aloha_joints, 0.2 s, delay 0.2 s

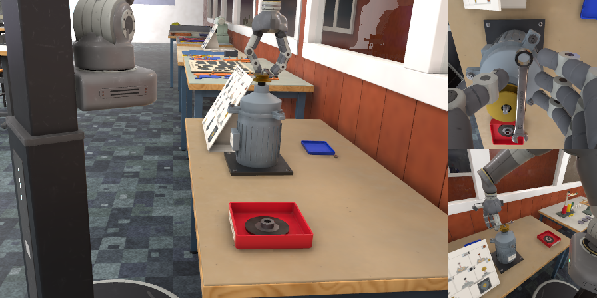R joints -41 34 -49 98 9 72 -6, 611 41 319, 0 0 -100, 85 -53 0, 32, tips 0 -29 176, 30 26 178, 0 26 178, -30 26 178. Torso joints 762. Base. Camera -317 -1035 488, 55 77 -31, 82 -57 4
[-0.715, 0.600, -0.863, 1.708, 0.159, 1.263, -0.103, 0.21, 0.000, -0.029, 0.176, 0.030, 0.026, 0.178, 0.000, 0.026, 0.178, -0.030, 0.026, 0.178, 0.762, 0.000, 0.000, 0.000]

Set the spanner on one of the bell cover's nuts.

[-0.708, 0.605, -0.857, 1.707, 0.163, 1.258, -0.111, 0.15, 0.000, -0.025, 0.176, 0.030, 0.021, 0.178, 0.000, 0.021, 0.178, -0.030, 0.021, 0.178, 0.762, 0.000, 0.000, 0.000]
